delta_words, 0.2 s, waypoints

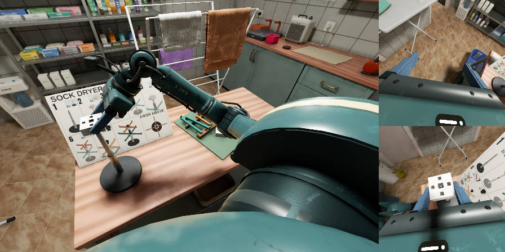R -256 285 315, -69 65 -32, -42 0 91, 54. L -560 227 -138, -62 63 46, 59 0 81, 110. Base. Head -43 44. Camera 554, 0 69 72, 100 0 0

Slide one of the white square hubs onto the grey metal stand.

R down 25 away 1 tipaway 0 close 9 L right 0 B500500500
